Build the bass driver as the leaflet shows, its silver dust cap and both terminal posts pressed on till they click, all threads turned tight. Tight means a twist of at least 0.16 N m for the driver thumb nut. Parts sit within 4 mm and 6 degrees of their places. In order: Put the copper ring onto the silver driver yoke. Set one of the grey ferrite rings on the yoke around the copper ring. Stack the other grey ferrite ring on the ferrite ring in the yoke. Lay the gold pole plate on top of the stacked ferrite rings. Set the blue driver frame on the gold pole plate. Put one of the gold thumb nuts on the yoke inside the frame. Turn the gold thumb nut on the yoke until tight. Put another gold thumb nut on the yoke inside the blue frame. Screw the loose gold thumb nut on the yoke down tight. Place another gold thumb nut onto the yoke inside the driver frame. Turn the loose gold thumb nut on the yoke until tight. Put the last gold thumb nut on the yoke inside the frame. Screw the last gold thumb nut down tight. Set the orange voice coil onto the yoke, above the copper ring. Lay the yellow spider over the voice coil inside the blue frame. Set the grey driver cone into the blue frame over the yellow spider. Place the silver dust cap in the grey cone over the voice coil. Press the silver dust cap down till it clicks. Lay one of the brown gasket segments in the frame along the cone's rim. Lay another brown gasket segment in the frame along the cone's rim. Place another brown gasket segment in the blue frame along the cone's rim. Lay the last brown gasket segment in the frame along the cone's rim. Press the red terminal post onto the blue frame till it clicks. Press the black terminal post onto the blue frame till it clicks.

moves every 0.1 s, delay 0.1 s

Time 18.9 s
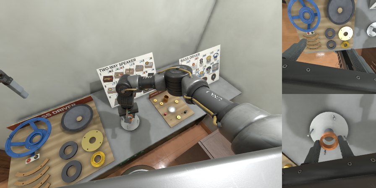C552 R482673336500600500403500475045e538582331 L383584311500600500599500514110e364494255

R501513500
R501516500
R500516500
R500516500
R500515500
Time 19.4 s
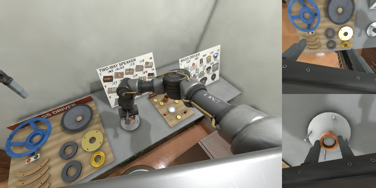C552 R482680336500600500403500475045e537586329 L383584311500600500599500514110e363494255

R501514500
R500511500
hold
R500502500
hold
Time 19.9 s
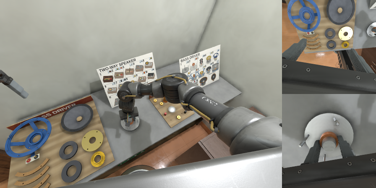C552 R482685336500600500403500475045e536589328 L383584311500600500599500514110e364494255

hold
R501500500500500500511
hold
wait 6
R500499500
R500491500
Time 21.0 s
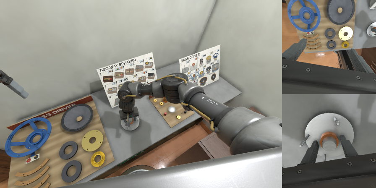C552 R482685336500600500403500475056e536589328 L383584311500600500599500514110e364494255

R500482500
R500470500
R500464500
R499466500e503479509
R500475499e500479508
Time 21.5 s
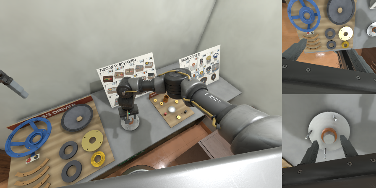C552 R482675336500600501403500475056e538584330 L383584311500600500599500514110e364494255

R500486499
hold
hold
hold
L500500500
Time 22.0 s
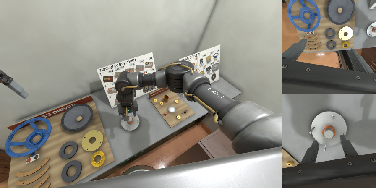C552 R482668336500600500403500475056e538579333 L383584311500600500599500514110e364494255

L496500498500499500500
L490501496501498501500
L481502492502496501500e492503485
L473505488503494501500e489505479
L466508483504492501500e486509473
L461512479504491502500e483514468
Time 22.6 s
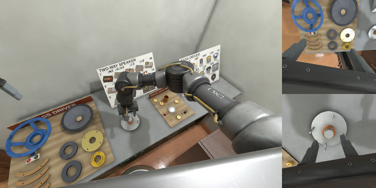C552 R482669336500600500403500475056e538579332 L376585309499600502598500519110e361495250

L458516475504490502500e481520465
L457523470503490501500e479526463
L460531466502490500500e478532461
L465539463502491499500e479538463
L473547463501492499500
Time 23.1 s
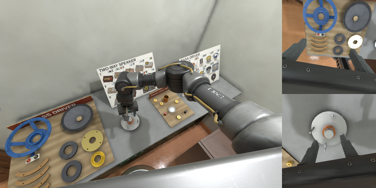C552 R482668336500600500403500475056e538579333 L357594296497600507594500534110e351506233

L482555465500494498500
L494561469499497497500e483557476
L505565475498500496500e486561484
L517567481497503496500e489564494
L526567488497506496500e492565502
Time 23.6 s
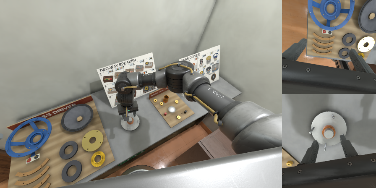C552 R482669336500600500403500475056e538579333 L350620281502600507591495542110e342531219

L535564495497510496500e495564510
L541558502497513497500e498560519
L544552506497515498500e502554527
R501500500 L546545513499518499500e505549533
L546539514499520500500e508544537
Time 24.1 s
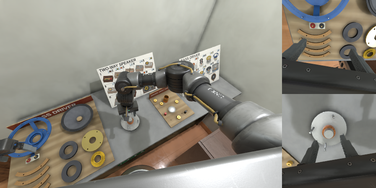C552 R482668336500600500403500475056e538579333 L366650279509600502596491527110e340560225

L542531515500520502500e510536539
L537524516500519503500e510527539
L533519515500518503500e511522538
L528514514501517504500e511516535
L522510513501515504500e510511531
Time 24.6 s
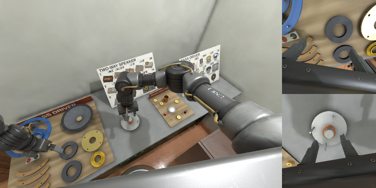C552 R482669336500600500403500475056e538579333 L385665286506600499600494495110e345577243

L517507511501513503500e508506526
L512505509501510503500e507504521
L508503506501507502500
L504501503
L502500501
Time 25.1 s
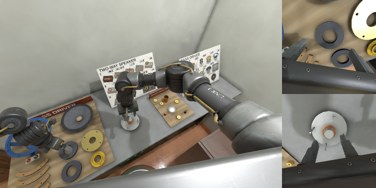C552 R482668336500600500403500475056e538579332 L393668291500600500597500475110e349580255

hold
hold
L500507500e501500502
L500515500501500501500e502501504
L500524500e503506503
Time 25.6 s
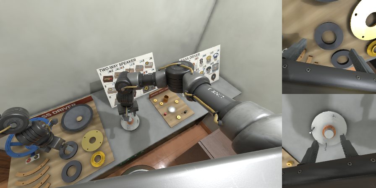C552 R482668336500600500403500475056e538579333 L393670291500600500596500474110e349580255

L500529500
L500531500
L500529500
L500523500
L500517499500500500500
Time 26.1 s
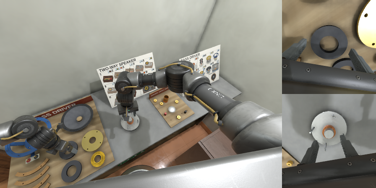C552 R482668336500600500403500475056e538579333 L393684291499600500596501474110e352586256

L501509500
L501505500500500500460
L500501501500500500460
L500501500500500500460
L500500500500500500460
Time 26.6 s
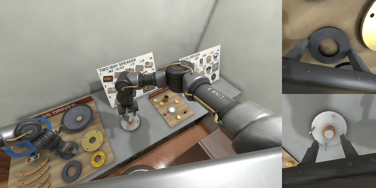C552 R482668336500600500403500475056e538579333 L394687291500600500596500474099e353588256

L500500500500500500490
L500500500500500500490
L500500500500500500490
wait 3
R507499505500495500480 L501491500
R516498511500489500500 L504481501500501500500
R529497520500481500500 L514470508500503500500
R538496525500475500500 L527466514500506500500
R544495530500471500500 L541474521500509500500e516494543
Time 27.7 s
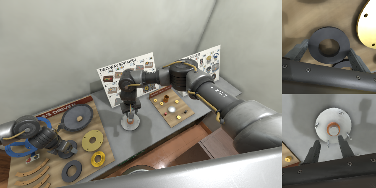C552 R488668340500600500407500462039e544577335 L396682292500600500596500472099e353586258

R546495532500469500500 L548485525500511500500e525491557
R546495531499468500500 L551493526500512500500e533488564
R547495532500467500500 L552494527500513500500e538489562
R547494532500467500500 L552494526500513500500e543488559
R547495532500467499500 L553494527500512500500e547492553
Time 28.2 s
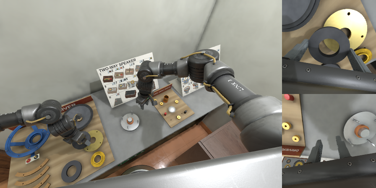C552 R509666354500600500437500422036e561570338 L417674303500600500590500456099e365582282

R546494531500468499500 L552494526500512500500e548490548
R546495531500468500500e523482501 L552495526500512500500e550490544
R547494532500468500500e522482501 L552495527500513500500e551491538
R546495532500468500500e518485500 L552494526500512500500e551495531
R546495532500467500500e515488499 L552494526501512500500e551497526
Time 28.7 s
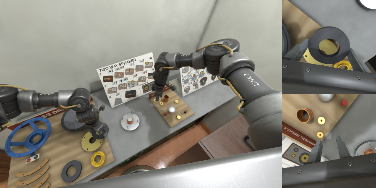C552 R531663370500600500486500401036e573561339 L442672315499600500579500438099e388578305

R546494531501468500500 L551494526501512500500e551497523
R544494530501469500500 L552494526500512500500e553497520
R539495527500472500500e507500499 L551494526500512500500e554496517
R531496521500478500500e504505499 L550494525501512500500e552495514
R521498514500485499500e503508499 L545495523501511500500e547494509
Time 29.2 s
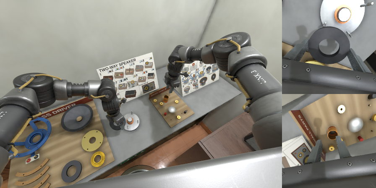C552 R553661384500600500537500407036e579557339 L467670328499600500565501424099e414577316

R511499507501492499500 L535496518500508500500e538495506
L524497512500506500500e528495504
L511498505
L504498502
R499499500
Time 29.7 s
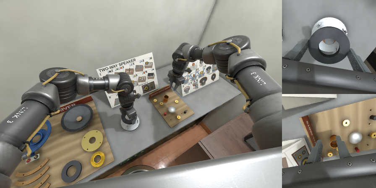C552 R558660388500600500550500413036e580559339 L482669336499600500554501416099e431575319

hold
hold
L500506499
L499513498
L499518498500500499500
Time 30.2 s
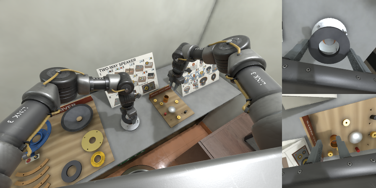C552 R558660388500600500550500413036e580559339 L482670336499600501554501416099e431575319

L499518499
L500517500
L500517500
L501517500
L500517499
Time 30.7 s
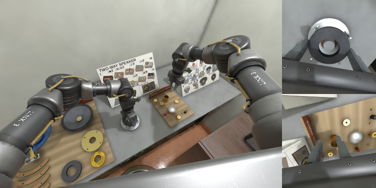C552 R558660388501600500550500413036e580559339 L482679336500600500554500416099e432581317

L500516499
L499514500
L499509500
hold
hold
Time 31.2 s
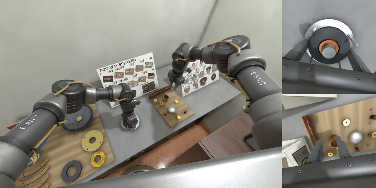C552 R558660388501600500550500413036e580559339 L482686336500600500554500416099e434586315

hold
L500500500501500500510
hold
hold
hold
hold
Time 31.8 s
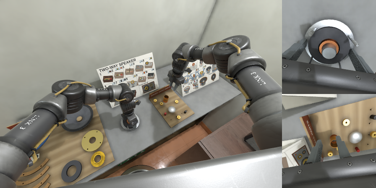C552 R558660388500600500550500413036e580559339 L482686336500600501554501416109e434586315

hold
L500495499
L500485499
L496473496
L489463490e478477507
L479464479499501500500e467477505
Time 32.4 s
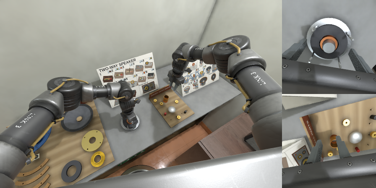C552 R558660388500600500550500413036e579559339 L481680335500600502554501416109e431583316

L468474470e459484500
L461488462
L458497460
L457501459499501500500
L457502459
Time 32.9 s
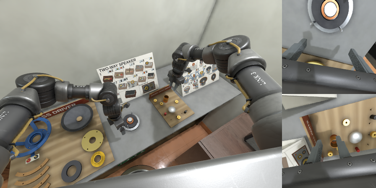C552 R558660388500600500550500413036e580559339 L465671320500600501553501415109e412577315

L458502458
L458502458500501500500e459502480
L458502459e459501478
L458502460499501500500e459501475
L457503459499501501500e458503471
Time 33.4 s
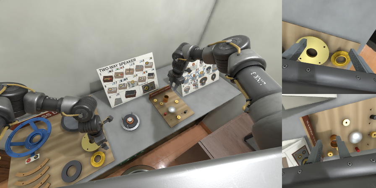C552 R558660388500600500550500413036e580559339 L444672300500600501552501415109e391579306

L457502459e457502467
L457502458500501500500e457502461
L458502459500501500500e455500457
L458503459
L458502459499501500500
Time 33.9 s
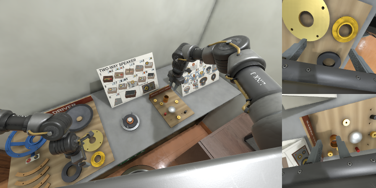C552 R558660388501600500550500413036e580559339 L424673281500600501551501414109e370580289

L461504462
L466508468500501500500
L475514477
L487517488
L495515496
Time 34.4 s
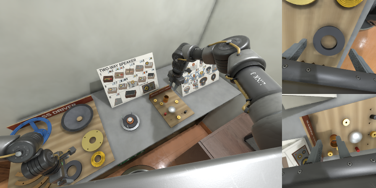C552 R558660388501600501550500413036e580559339 L408677266500600500549500413109e352579264

hold
hold
L501500500
hold
hold
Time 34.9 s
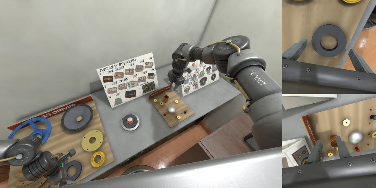C552 R558660388501600500550500413036e580559339 L407680265500600500549500413109e351580260

hold
L500507500
L500515500
L500519500
L500517500
L500511500
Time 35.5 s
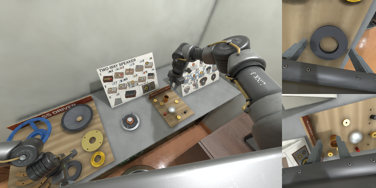C552 R558660388500600500550500413036e580559339 L407685265500600500549500413109e352583259

L500506499500500500460
L500501500500500500460
L500501500500500500460
L500500500500500500460
L500501500500500500490
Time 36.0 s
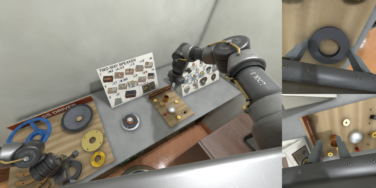C552 R558660388500600500550500413036e580559339 L407688265500600500549500413099e352585259

L500501500500500500490
L500501500500500500490
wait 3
L500491500
L503480502e499489510
L512469512
L523467522
L534474532500499500500
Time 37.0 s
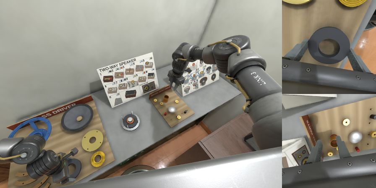C552 R558660388501600501550500413036e580559339 L410680268500600501549500413099e353582263

L541484538
L544491542
L544493542500499500500
L544493541e548494550
L543493541e546493543
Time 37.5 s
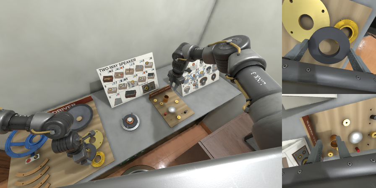C552 R558660388501600500550500413036e580559338 L429673286500600500551500414099e370581289

L543492542e545493537
L543493541500499500500e544493532
L544492541e548484533
L543493541e548482530
L543492541501499500500e546487524
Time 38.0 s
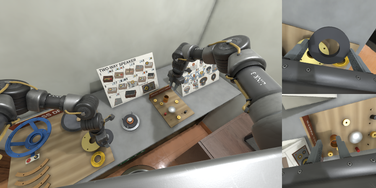C552 R558660388501600500550500413036e580559339 L450671306500600500552500415099e393577308

L543493541e544492519
L543492540e544493516
L543493541e545492514
L541493539500499499500e544493511
L539493537
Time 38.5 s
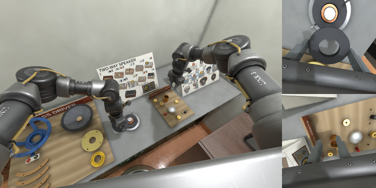C552 R558660388501600500550500413036e580559339 L471668325500600500553500415099e415572317

L530494528501499500500
L520496519
L509497510
hold
hold
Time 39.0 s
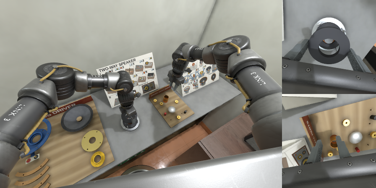C552 R558660388500600500550500413036e579559339 L482666336500600500554500416099e430571319

L500499499
hold
L500503499
L499510499
L499516499
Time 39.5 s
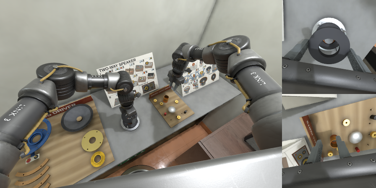C552 R558660388500600500550500413036e579559339 L482667336500600501554501416099e430571320

L499518499
L500518500
L500517500
L500517500
L500517499
